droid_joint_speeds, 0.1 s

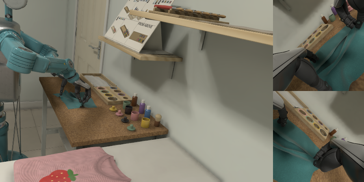R joints 62 91 -69 133 47 -53 58, 427 -362 36, -1 0 -100, 100 0 -1, 0, tips 15 43 122, 21 55 125, 4 56 124. L joints 76 -20 -91 85 26 -102 97, 409 -184 16, 5 -1 -100, -100 1 -5, 89, tips 15 4 125, 21 -100 125, 4 -100 125. Torso joints 238. Base. Camera 4 -1597 563, 50 81 -32, 87 -48 15

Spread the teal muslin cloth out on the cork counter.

[0.00, 0.00, 0.00, 0.00, 0.00, 0.00, 0.00, 1.00, 0.000, 0.000, 0.000, 0.000, 0.000, 0.000, 0.000, 0.000, 0.000, -0.01, -0.01, -0.04, 0.07, -0.08, -0.04, 0.08, 0.24, 0.000, 0.000, 0.000, 0.000, 0.000, 0.000, 0.000, 0.000, 0.000, 0.000, 0.000, 0.000, 0.00]
